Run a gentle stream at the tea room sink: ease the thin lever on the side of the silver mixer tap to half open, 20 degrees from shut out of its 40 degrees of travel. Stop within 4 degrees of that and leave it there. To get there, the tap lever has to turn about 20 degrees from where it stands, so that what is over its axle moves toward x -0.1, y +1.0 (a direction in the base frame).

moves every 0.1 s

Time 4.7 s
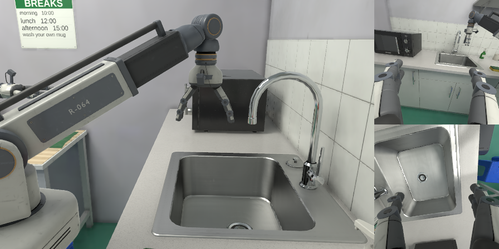C517 R515551458501600500402501518126t500425646i512574647m488574647e496501444 L364550532600507502502495400126t500575645i512426647m488426647e306546506

R500499499t500501500i500499500m500499500 L500499499
R502500497501501499500t500509500i500491500m500491500
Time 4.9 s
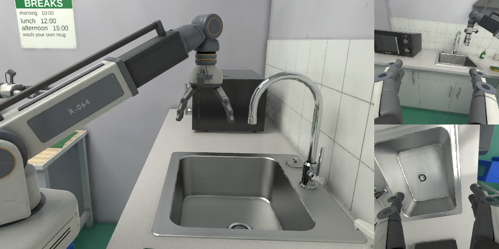C517 R516552458501600500402501518126t500426646i512573647m488573647e496501444 L364550532600507502502495400126t500575645i512426647m488426647e307546506

R506501495502503499500t500512500i500488500m500488500
R513502491503505498500t500511499i500489499m500489499
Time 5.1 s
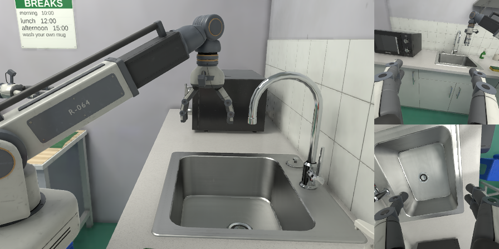C517 R517552456502600502402501520111t500435646i512563647m488563647e497502443 L364550532600507502502495400126t500575645i512426647m488426647e307546506

R521503487505508496500t500508499i500490499m500490499
R525505484506510495500t500506500i500489500m500489500
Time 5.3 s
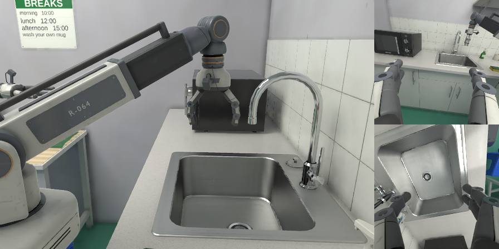C517 R523553454505600506404504527100t500440645i512557646m488557646e499503439 L364550532600507502502495400126t500575645i512426647m488426647e307546506

R526505484506511494500t500506500i500488500m500488500
R527505485507511494500t500506500i500488500m500488500
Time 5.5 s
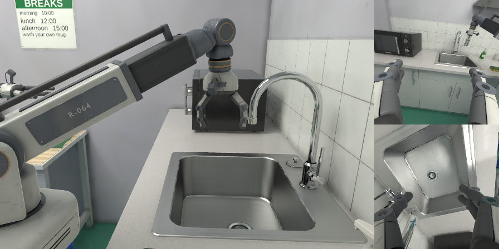C517 R529555450510599510407506535089t500444646i512550647m488550647e502504435 L364550532600507502502495400126t500575645i512426647m488426647e307546506

R528505485507511494500t500507500i500488500m500488500
R528505485506511494500t500508500i500488500m500488500
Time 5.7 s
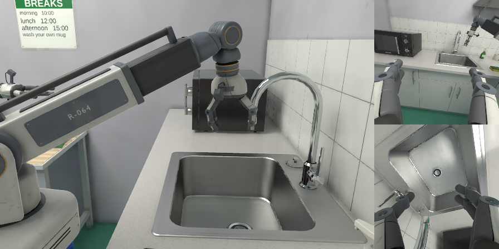C517 R535556447515598514410508543077t500448646i512542647m488542647e504506430 L364550532600507502502495400126t500575645i512426647m488426647e307546506

R527505487506511494500t500509500i500489500m500489500
R527505488507511494500t500509500i500495500m500495500
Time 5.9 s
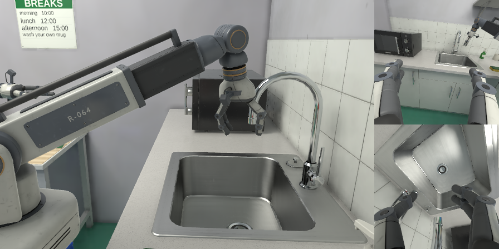C517 R541557445520596517414509551065t500453646i512536647m488536647e507508426 L364550532600507502502495400126t500575645i512426647m488426647e307546506

R528504489507511494500t500509500i500496500m500496500
R528504490506511494500t500509500
